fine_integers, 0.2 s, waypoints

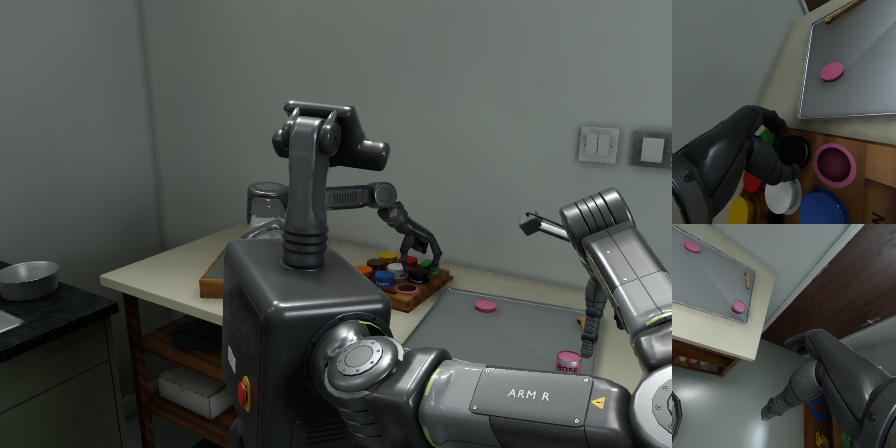R 416 -185 231, 0 0 -100, 94 34 0, 96, tips 15 -12 123, 21 106 124, 4 106 125, -13 107 122, -28 104 102. L 511 541 64, 0 0 -100, -97 24 0, 52, tips 14 -13 124, 24 -79 126, 6 -79 126, -10 -43 56, -22 -42 51. Base. Camera -221 -781 646, 34 89 -29, 93 -36 -1
41594,-18547,23109,18008,25733,15,9600,1494,-1205,12306,2111,10565,12424,395,10632,12532,-1255,10668,12163,-2815,10436,10223,51108,54058,6414,-19387,24677,-44,5153,1416,-1275,12437,2386,-7938,12550,586,-7920,12574,-1047,-4289,5564,-2200,-4180,5065,0,0,0

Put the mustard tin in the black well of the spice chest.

41576,-18541,23117,18015,25743,21,9600,1492,-1200,12307,2113,10562,12425,393,10631,12533,-1256,10666,12164,-2816,10434,10224,52430,51427,8870,-19384,24681,-42,5951,1468,-892,12435,2383,-8392,12549,584,-8394,12572,-1046,-4126,6141,-2152,-4021,5535,-20,3,-2
